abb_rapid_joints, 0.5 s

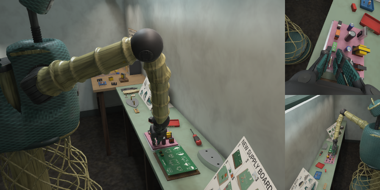R joints 115 28 22 118 16 -10 58, 592 -84 46, -3 59 -81, 100 5 1, 16. Torso joints 727. Camera 344 -1323 778, 14 93 -34, 98 -18 -7
MoveAbsJ [115.3,28.2,22.0,117.8,16.1,-9.8,57.5], vmax, fine, tool0;
g_MoveTo 16.1;
Set_torso [727.2];

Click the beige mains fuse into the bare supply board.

MoveAbsJ [115.3,28.3,22.0,117.9,16.2,-9.7,57.5], vmax, fine, tool0;
g_MoveTo 0.1;
